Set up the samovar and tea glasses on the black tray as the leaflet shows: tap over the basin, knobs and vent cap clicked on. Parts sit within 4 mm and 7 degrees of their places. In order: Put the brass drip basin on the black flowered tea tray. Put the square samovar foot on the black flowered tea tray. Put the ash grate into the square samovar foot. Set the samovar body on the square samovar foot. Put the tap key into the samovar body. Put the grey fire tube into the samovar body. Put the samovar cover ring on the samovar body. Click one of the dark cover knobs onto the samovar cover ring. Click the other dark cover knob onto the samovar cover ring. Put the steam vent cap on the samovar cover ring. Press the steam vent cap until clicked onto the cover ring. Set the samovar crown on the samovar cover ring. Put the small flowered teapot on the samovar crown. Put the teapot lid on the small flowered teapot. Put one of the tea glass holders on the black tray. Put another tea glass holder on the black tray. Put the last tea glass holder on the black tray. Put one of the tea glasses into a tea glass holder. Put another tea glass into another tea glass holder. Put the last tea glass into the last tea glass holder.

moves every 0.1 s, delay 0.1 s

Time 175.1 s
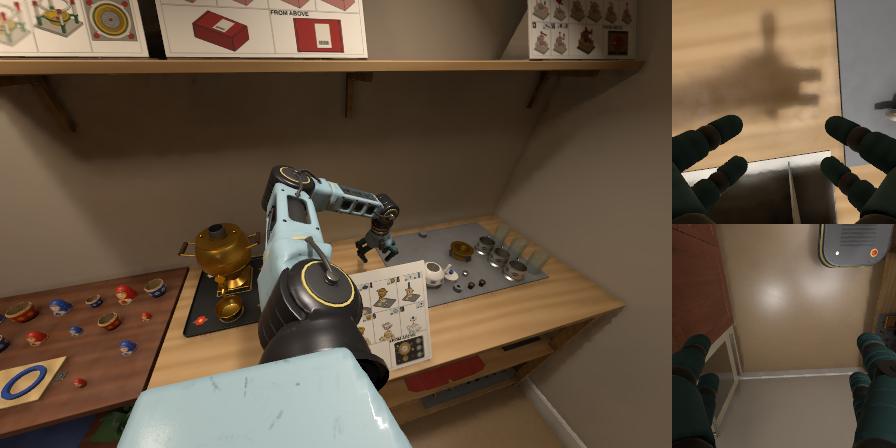C536 R595561124500600500479500598112t519434631i519566631m481566631r481434631e518516112 L535640393499599511600500508059t519537620i519462620m481463620r481538620e472554350 E578536

B556499476
B553499476
B548499478
B542499482
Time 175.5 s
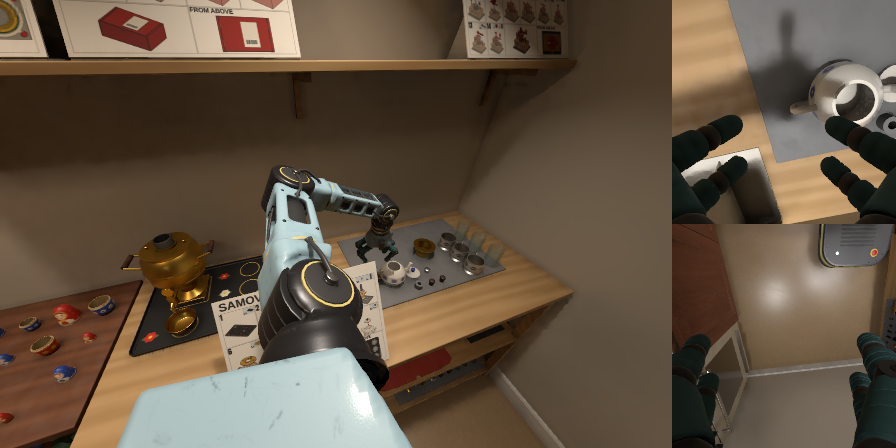C536 R595561124500600500479500598112t519434631i519566631m481566631r481434631e519516112 L534640392499599511600500508059t519537620i519462620m481463620r481538620e475554350 E578536

B534500486
B524500489
B513500494
hold
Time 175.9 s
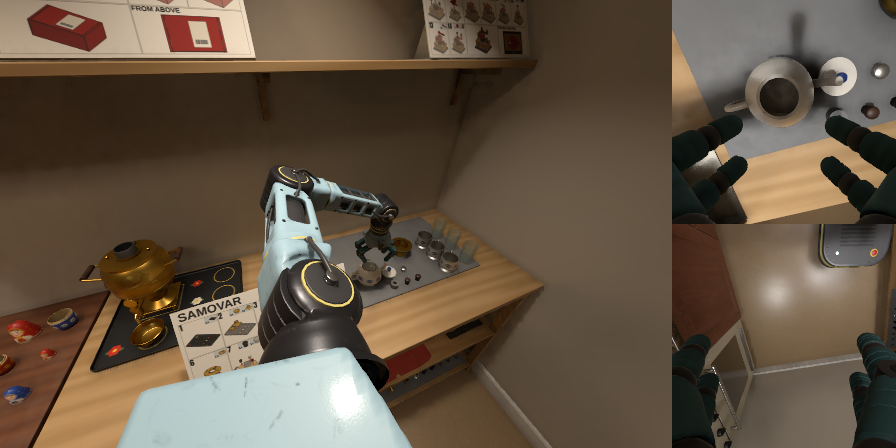C536 R594561124500600500479500598112t519434631i519566631m481566631r481434631e517516112 L534640392499599511600500508059t519537620i519462620m481463620r481538620e472554350 E578536

hold
hold
hold
hold
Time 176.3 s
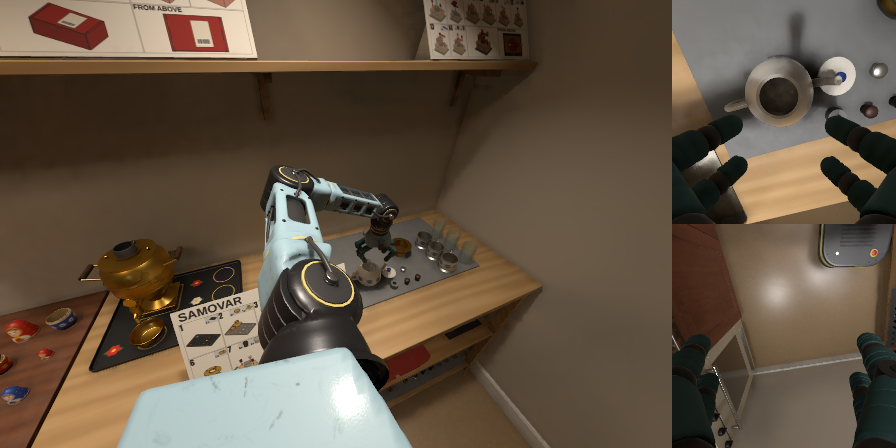C536 R595561124500600500479500598112t519434631i519566631m481566631r481434631e520516113 L535640393499599511600500508059t519537620i519462620m481463620r481538620e476554351 E578536

hold
hold
hold
hold
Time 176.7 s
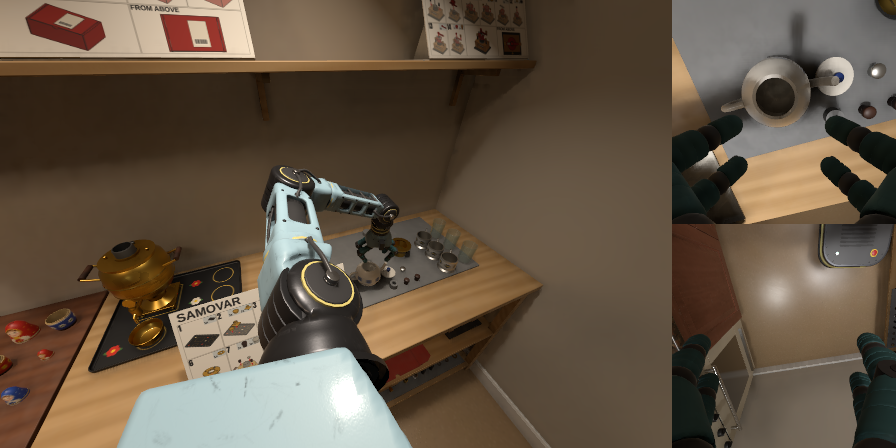C536 R595561124500600500479500598112t519434631i519566631m481566631r481434631e519516113 L535640393499599511600500508059t519537620i519462620m481463620r481538620e475554350 E578536

hold
hold
Lt500501500m500499500
Lt500505504i500496504m500496504r500504504
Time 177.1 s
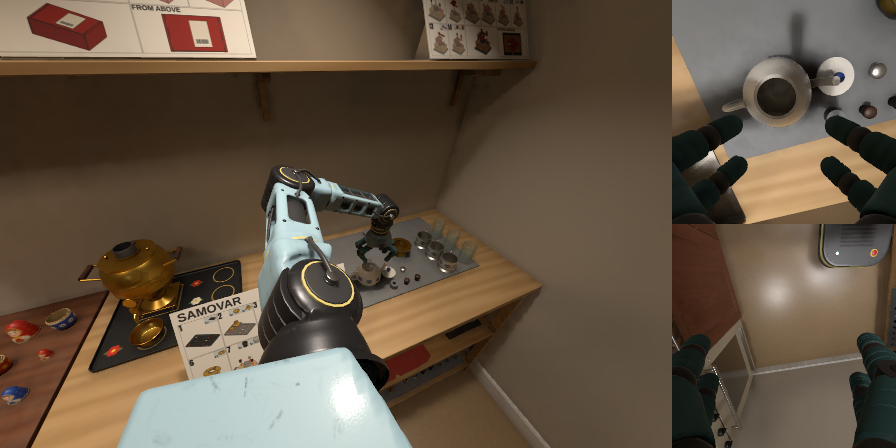C536 R595561124500600500479500598112t519434631i519566631m481566631r481434631e520516113 L535640393499599511600500508059t519537620i519462620m481463620r481538620e475554351 E578536

Lt500514509i500487509m500486509r500513509
Lt500520511i500480511m500480511r500520511
Lt500520508i500477508m500477508r500523508
Lt500516503i500485504m500486504r500514504
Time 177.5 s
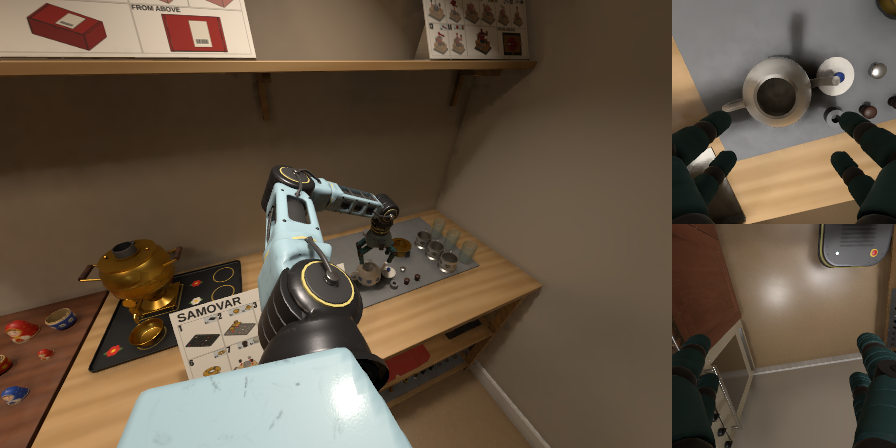C536 R595561124500600500479500598112t519434631i519566631m481566631r481434631e520516113 L535640393499599511600500508090t519554630i519448629m481448629r481552629e475554351 E578536

Li500490501m500490501r500510501
Lm500495500r500505500
hold
L500499499t500494500i500506500m500506500r500494500
L508501498t500487500i500512500m500512500r500488500
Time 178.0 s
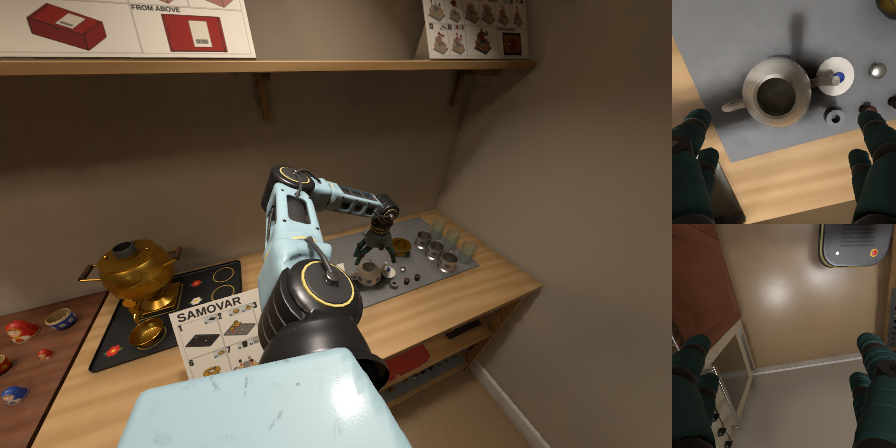C536 R595561124500600500479500598112t519434631i519566631m481566631r481434631e520516113 L535640393499599511600500508112t519566631i519434631m481434631r481566631e475554351 E578536

L518505497t500488500m500512500
L530514495501501500500t500488500i500511500m500511500r500490500
L540524493t500488500i500511500m500511500r500490500
L549530492502502500500t500488500i500511500m500511500r500490500
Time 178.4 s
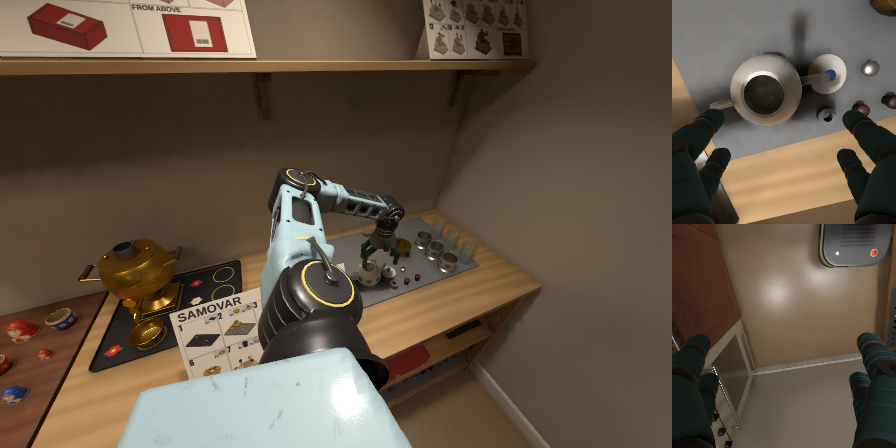C536 R595561124500600500479500598112t519434631i519566631m481566631r481434631e520516113 L539641392499599511600500508093t519554631i519445631m481445631r481555632e480556352 E578536

L554531492503503500500t500488500i500511500m500511500r500490500
L555529491503503499500t500488500i500510500m500511500r500490500
L552526492503503499500t500488500i500511500m500511500r500490500
L542523493t500488500i500511500m500511500r500490500
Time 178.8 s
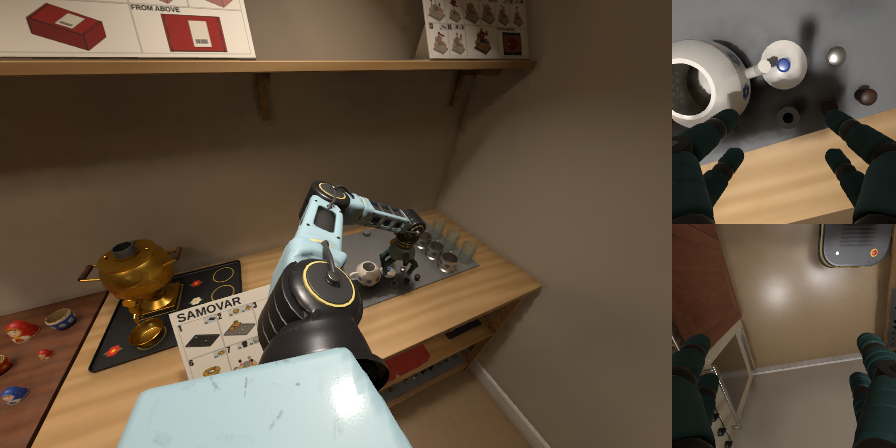C536 R595561124500600500479500598112t519434631i519566631m481566631r481434631e519516112 L557652390499599513600501505064t519538631i519458632m481458631r481543632e496565352 E578536

L530521495t500495500i500511500m500512500r500489500
L517514497t500495500i500511500m500510500r500489500
Lt500497500i500506500m500506500r500494500
Li500505499m500504499r500494499
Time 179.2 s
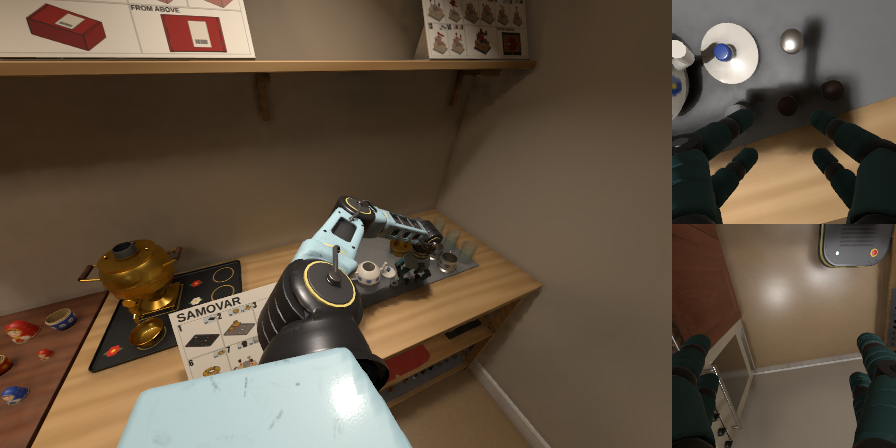C536 R594561124500600500479500598112t519434631i519566631m481566631r481434631e519516113 L569660388499599514600500504042t519528631i519470632m481471632r481532632e508571349 E578536

Lt500496499i500505498m500506498r500494498
Lt500499500i500502500m500502500r500496500
Lr500498500
L499506500
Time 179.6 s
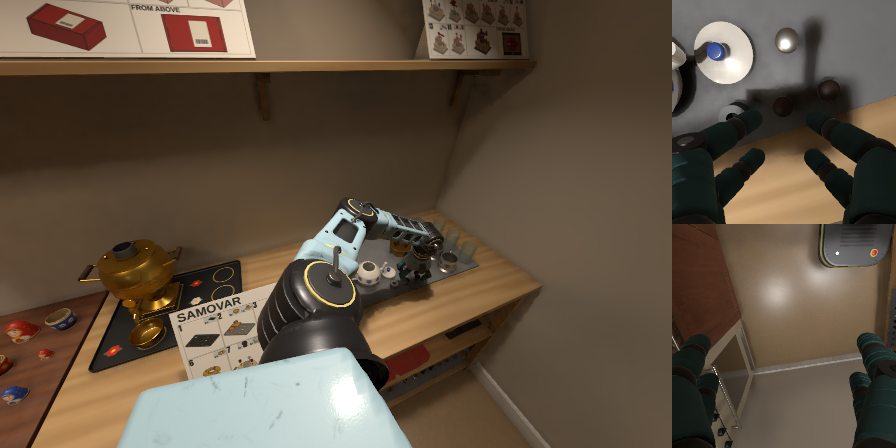C536 R594561124500600500479500598112t519434631i519566631m481566631r481434631e519516113 L570660388500599515600500504032t519524631i519476631m481476630r481525631e509572349 E578536

L499516500500501500500m500499500
L499525500
L499528500
L499522499
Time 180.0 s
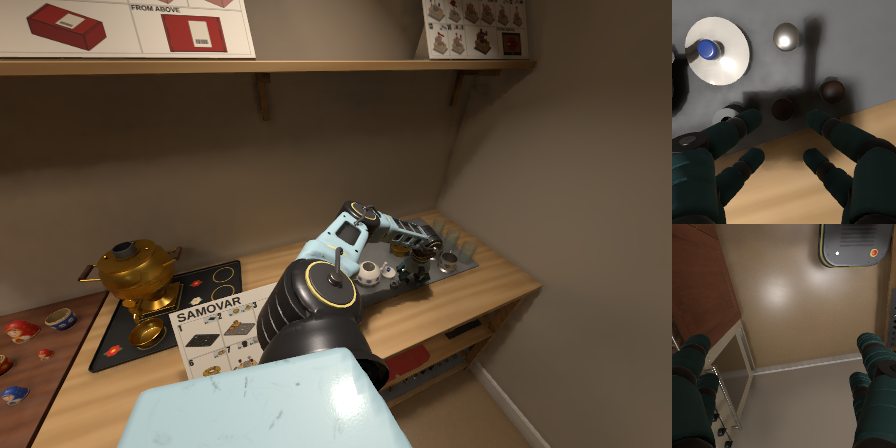C536 R594561124500600500479500598112t519434631i519566631m481566631r481434631e519516113 L570665388499599515600500503034t519525631i519475632m481475631r481525631e511574348 E578536

L499513499
hold
hold
Lt500488500i500513500m500512500r500488500
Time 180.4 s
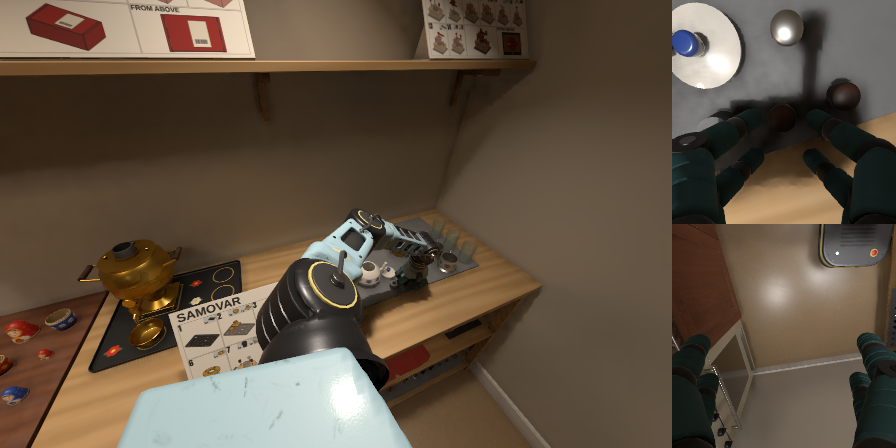C536 R594561124500600500479500598112t519434631i519566631m481566631r481434631e519516113 L570671388500599515600500503034t519525631i519475632m481475631r481525631e513578346 E578536

hold
Lt500487500i500513500m500512500r500488500
Lt500497498i500506497m500504498r500495498
Lt500487493i500522489m500517491r500483491
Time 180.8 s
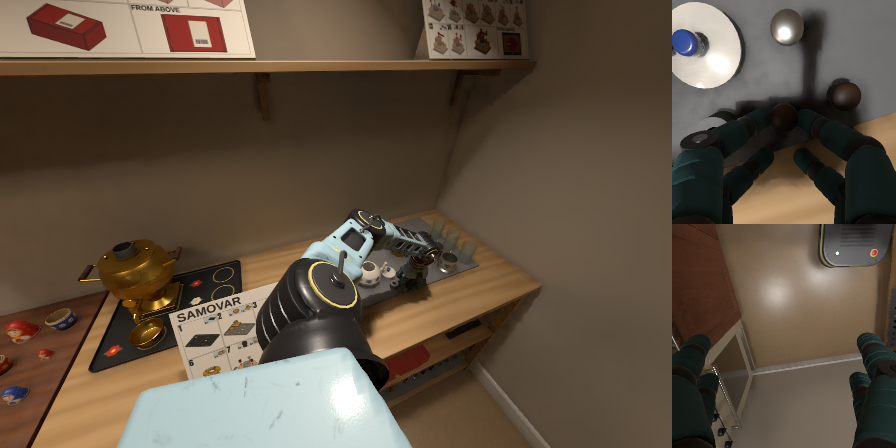C536 R594561124500600500479500598112t519434631i519566631m481566631r481434631e519516113 L570671388500599515600500503018t519517632i519483632m481484631r481516631e513578346 E578536

Lt500479487i500535478m500528482r500472482
L499495500t500475486i500538475m500530480r500470480
L499487499t500475487i500538475
L499479499t500474486i500540473m500525482r500474482
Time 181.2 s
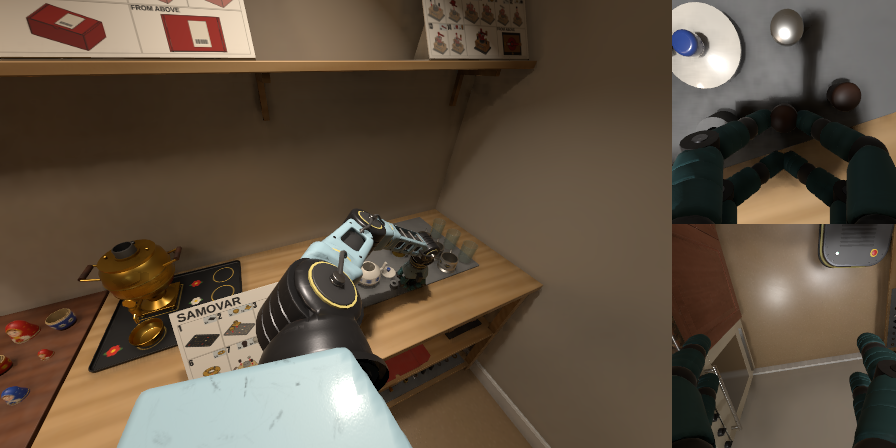C536 R594561124500600500479500598112t519434631i519566631m481566631r481434631e519516113 L570671388500599515600500503015t519515630i519484631m481495626r481505626e513577346 E578536

L499475500t500474487
L499478500t500477489i500537477m500523486r500478486
Lt500474487i500540473m500526482r500475482
L499494500500500500500t500477489i500537476m500523485r500477485
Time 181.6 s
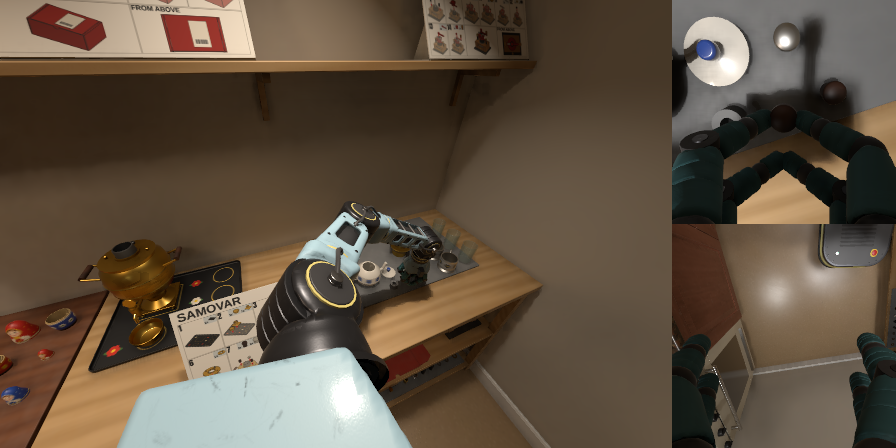C536 R594561124500600500479500598112t519434631i519566631m481566631r481434631e519516113 L570664388500599515600500503014t519515630i519484631m481495626r481505626e510573349 E578536

Lt500482492i500530483m500516491r500484491
Lt500488496i500521490m500507497r500493497
L499499499
Lt500488496
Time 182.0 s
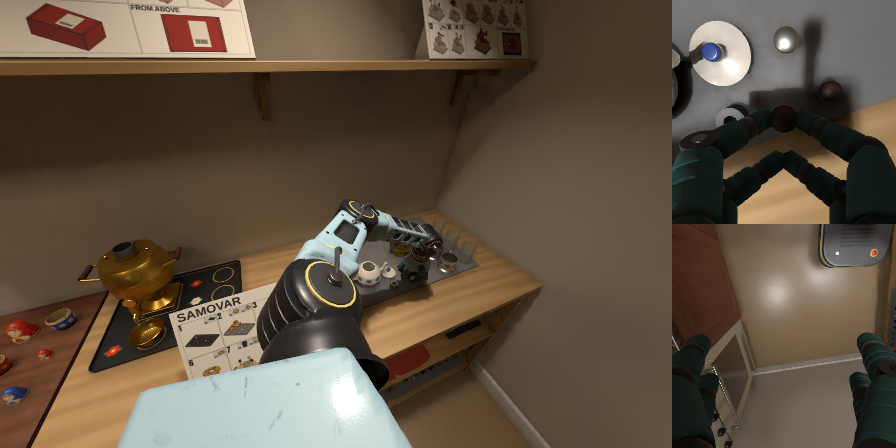C536 R594561124500600500479500598112t519434631i519566631m481566631r481434631e519516113 L570662388500599515600500503015t519515630i519484631m481494627r481505627e509573349 E578536

L498498499
L491491500500498500500
L482483500500496500500
L467476501500493500500
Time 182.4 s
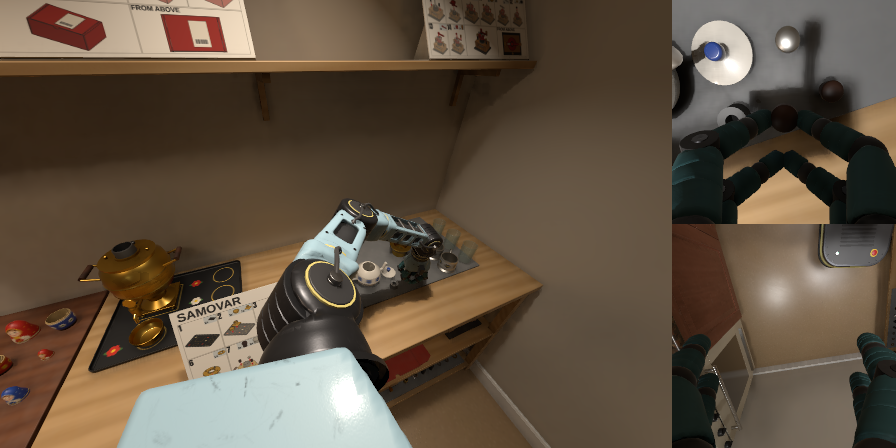C536 R594561124500600500479500598112t519434631i519566631m481566631r481434631e519516113 L569661388500599515600500503015t519516630i519484631m481494627r481506627e508572349 E578536

L454472501500490500500t500484494i500525488m500512494r500488494
L444471502500488500500t500482492i500528485m500515491r500484491
L438471502500487500500t500479490i500532481m500519488r500481488
L436472502500487501500t500477489i500535478m500522486r500478485
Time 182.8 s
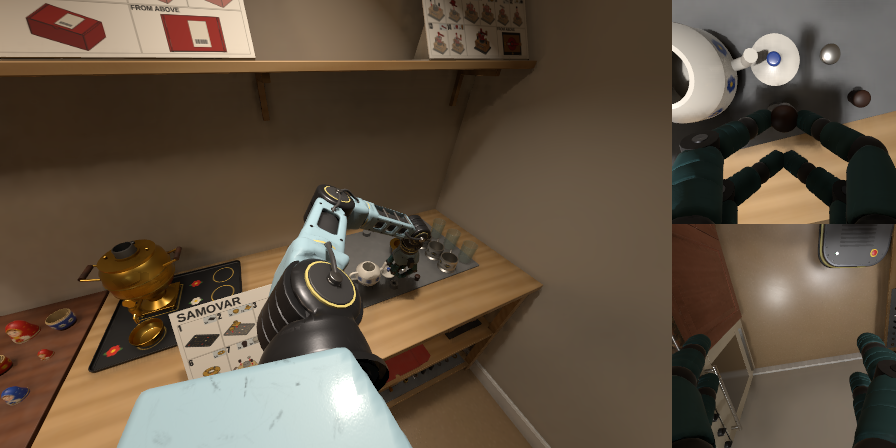C536 R594561124500600500479500598112t519434631i519566631m481566631r481434631e519516113 L556653389498599516599499513015t519516630i519484631m481494627r481505627e494564352 E578536

L436472502500488501500t500475487i500538474m500525483r500475482
L435473502499488501500t500474486i500540473m500526481r500474481e449473489
L434474502499488501500
L434475501499487501500
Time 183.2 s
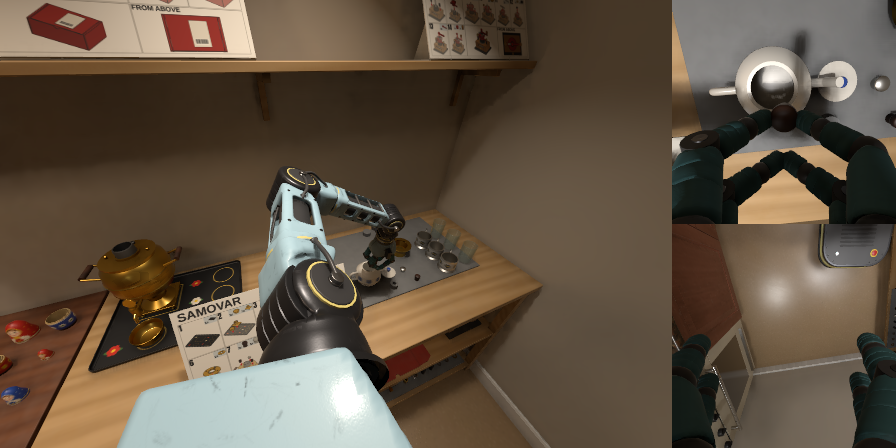C536 R595561124500600500479500598112t519434631i519566631m481566631r481434631e520516113 L535643389496599516596499527014t519515630i519485631m481495627r481505627e476554351 E578536

L434476502499487501500
L433477502500487501500
L433477502500487500500e459480472
L433478502500487500500
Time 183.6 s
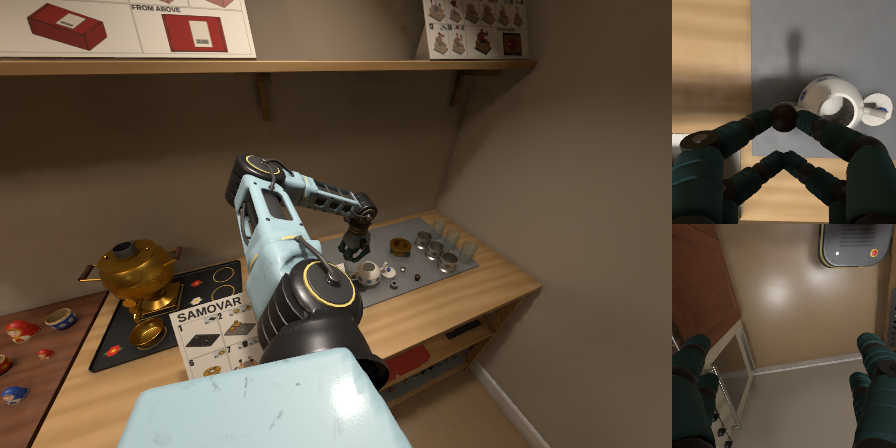C536 R595561124500600500479500598112t519434631i519566631m481566631r481434631e520516113 L513635390493599515591500541014t519515630i519485631m481495627r481505627e460545344 E578536

L435481502500487500500
L442487502499488501500
L453494502500490501500
L470498501500493501500t500479491i500534480m500519488r500480488
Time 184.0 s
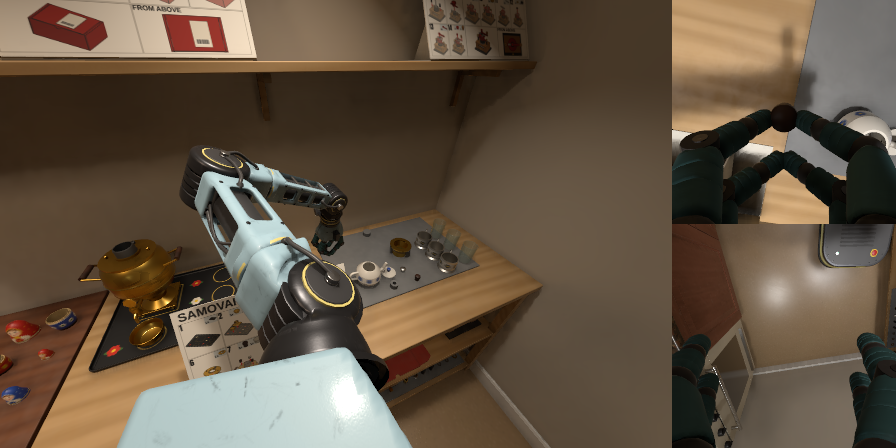C536 R595561124500600500479500598112t519434631i519566631m481566631r481434631e520516113 L491629391492599515584499555014t519515630i519485631m481495627r481505627e449539334 E578536

Lt500485495i500526487m500511494r500488494
Lt500489496i500521490m500507496r500493496
Lt500488496m500507497
hold
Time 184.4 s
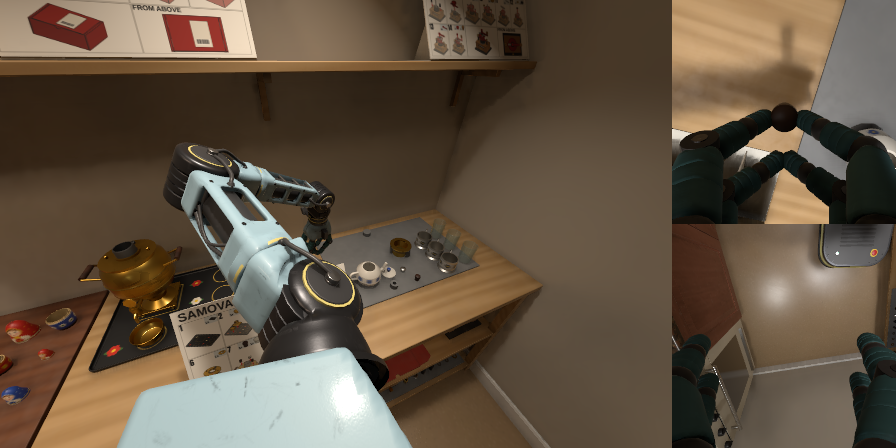C536 R595561124500600500479500598112t519434631i519566631m481566631r481434631e520516113 L483628391490599514580500560015t519516631i519485631m481494627r481505627e447538331 E578536

hold
B498501505
B491503519
B483505537
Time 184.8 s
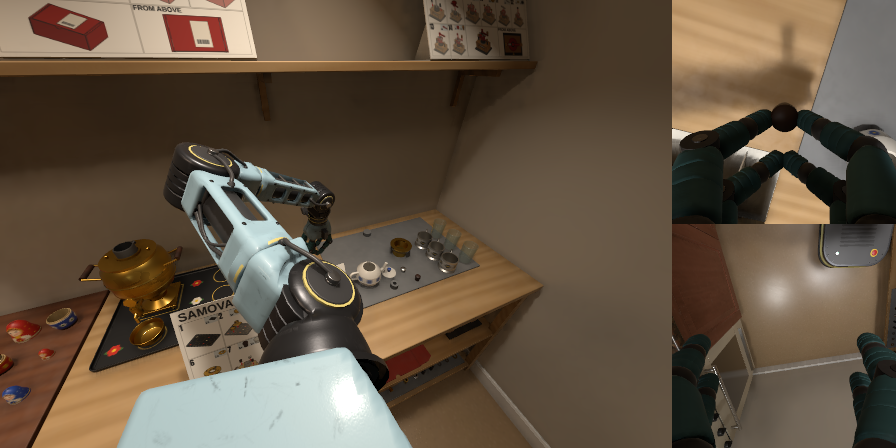C536 R595562124500600500479500598112t519434631i519566631m481566631r481434631e520516113 L483628391490598514580500560015t519516631i519485631m481494627r481506627e446538331 E578536

B477506548
B477506548
B481505538
B490503521
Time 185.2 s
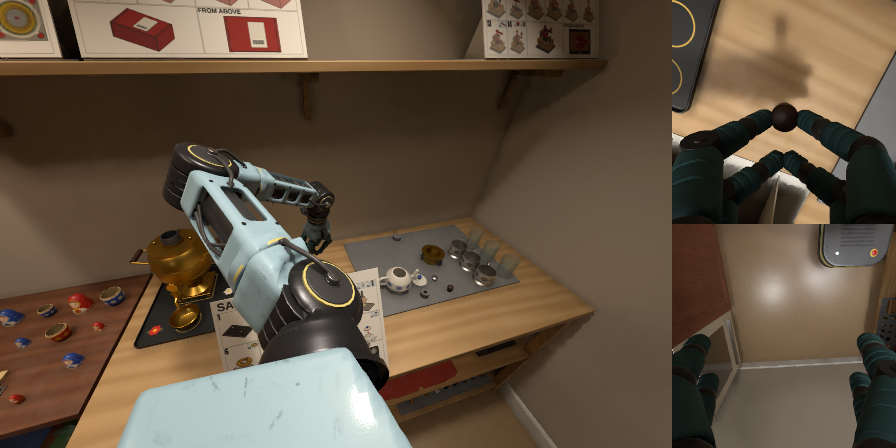C536 R594561124500600500479500598112t519434631i519566631m481566631r481434631e520516112 L483628391490599514580500560015t519516631i519485631m481494627r481506627e447537331 E578536

hold
hold
hold
hold
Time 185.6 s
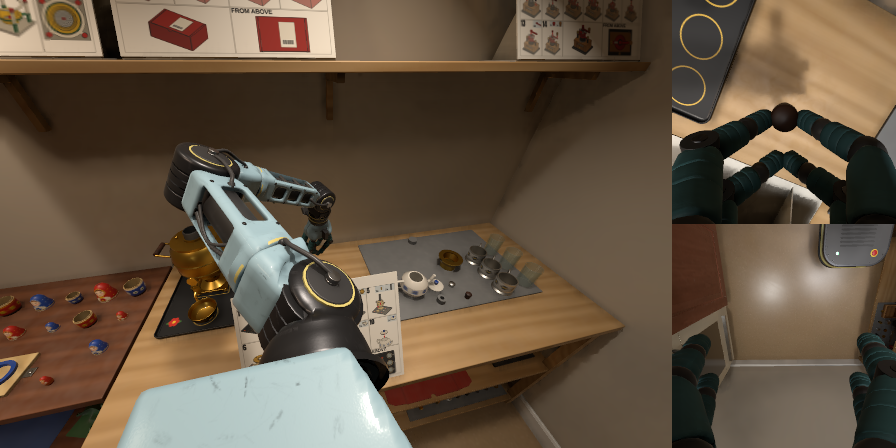C536 R595562124500600500479500598112t519434631i519566631m481566631r481434631e520516113 L484628391490598514580500560015t519516631i519485631m481494627r481506627e447538331 E578536

hold
hold
hold
hold
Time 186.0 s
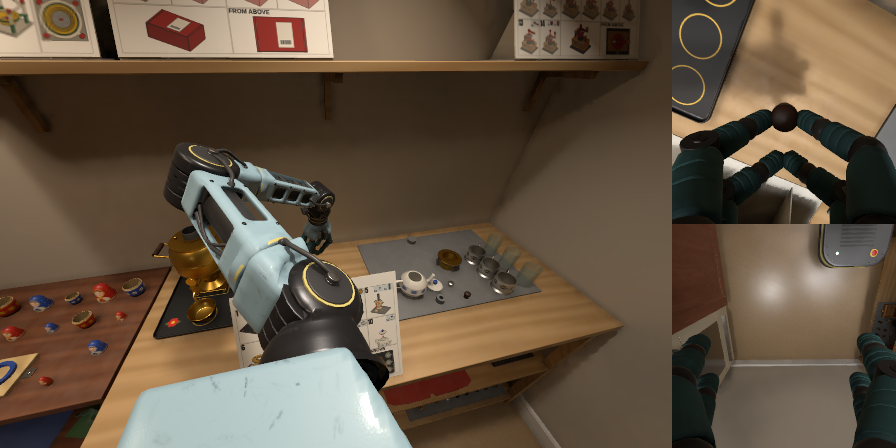C536 R595561124500600500479500598112t519434631i519566631m481566631r481434631e520516113 L483628391490598514580500560015t519516631i519485631m481494627r481506627e447538331 E578536

L493492502500496500500
L482485505500493500500
L466480509500490500500
L453478513500488500500
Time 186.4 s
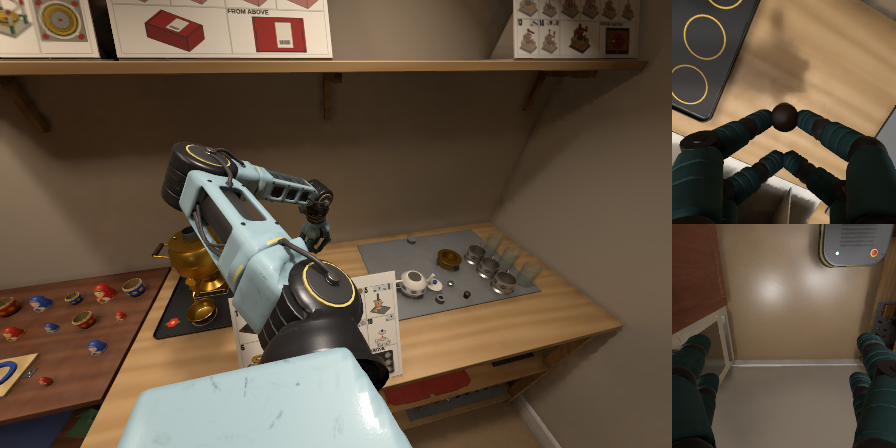C536 R595561124500600500479500598112t519434631i519566631m481566631r481434631e520516113 L481626392489599514578500563015t519516631i519485631m481494627r481506627e446537330 E578536

L444478515500487501500e489497486
L440478517500487501500e489501487
L439478516501488501500
L438478516501488501500t500484494i500525488m500512494r500488494
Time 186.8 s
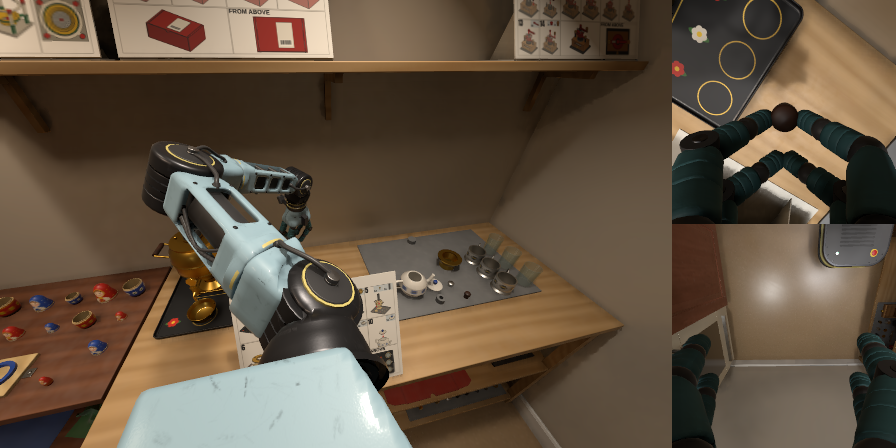C536 R595561124500600500479500598112t519434631i519566631m481566631r481434631e520516113 L464619397487599512568500573015t519516631i519485631m481494627r481506627e442536326 E578536

L438477514501488501500t500482492i500528485m500515491r500485491
L437476513500488501500t500484494i500525488m500512494r500488494
L437475511500488501500t500482492i500528485m500515491r500485491
L437474509500488501500t500479491i500532482m500518489r500481489
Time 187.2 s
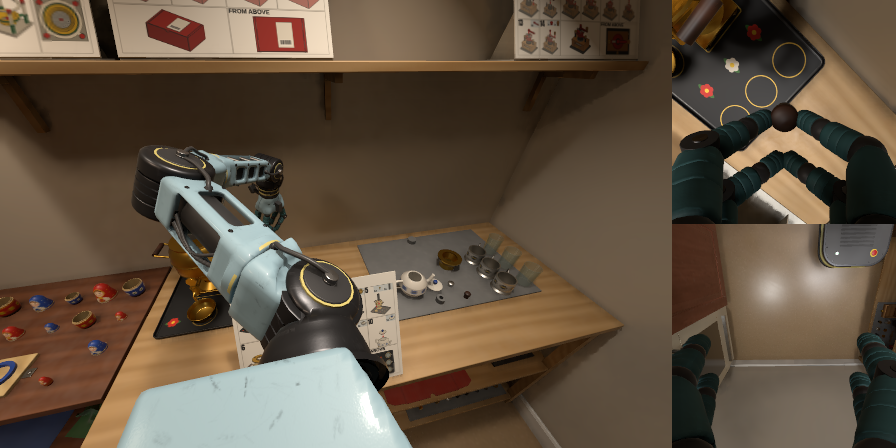C536 R595561124500600500479500598112t519434631i519566631m481566631r481434631e520516113 L442611402486598510557500582015t519516631i519485631m481495627r481505627e441536323 E578536

L438473504501488501500t500477489i500535478m500522486r500478486
L439473499501488501500t500475487i500538475m500525483r500475483
L440472491501488501500t500474486i500540473m500526481r500474481e498504499
L442472483500489501500e496504496
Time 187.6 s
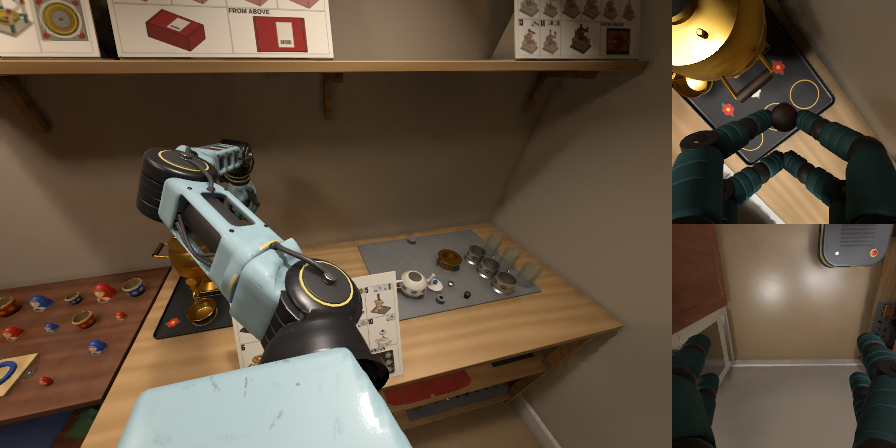C536 R595561124500600500479500598112t519434631i519566631m481566631r481434631e520516113 L421602404484598508545500589014t519515630i519485631m481495627r481505627e441537324 E578536

L446475477500490501500e495500492
L452482475500492502500e494499491
L467504481
L483527489500497501500t500479490i500534479m500519487r500480487
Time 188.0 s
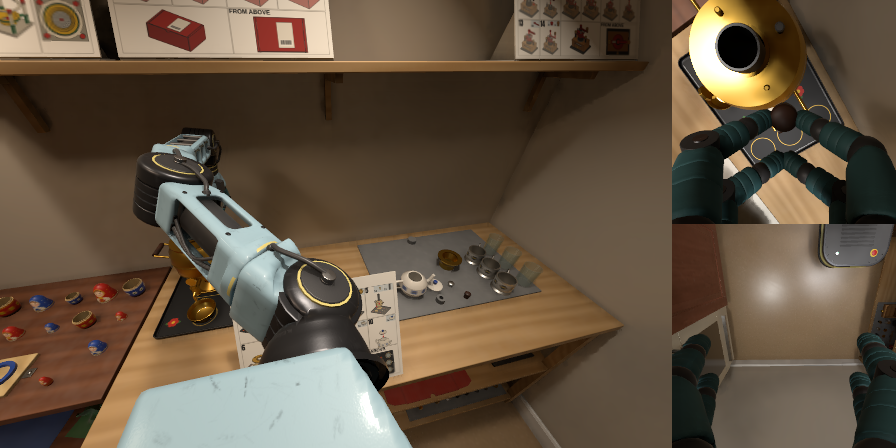C536 R595561124500600500479500598112t519434631i519566631m481566631r481434631e520516113 L402594397483598506534500594014t519515630i519485631m481495627r481505627e440538323 E578536

L495538496t500485494i500527486m500512493r500487493
L500536499t500482492i500530483m500516490r500484490
L501524500t500479490i500534479m500520487r500480487
Lt500476488i500537476m500523484r500477484
